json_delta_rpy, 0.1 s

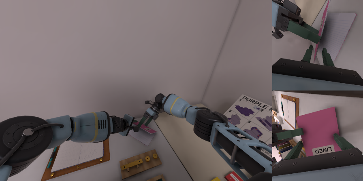R 611 -220 63, -13 66 -74, 45 -63 -64, 105. L 617 -158 81, 45 -62 -64, -37 52 -77, 32. Base. Camera 169 -27 596, 83 -27 -49, -31 -95 0

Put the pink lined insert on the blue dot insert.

{"right": {"position": {"x": 1.1, "y": 0.6, "z": 4.2}, "rotation": {"roll": -0.1, "pitch": -0.3, "yaw": 0.0}, "grip": 0.94}}
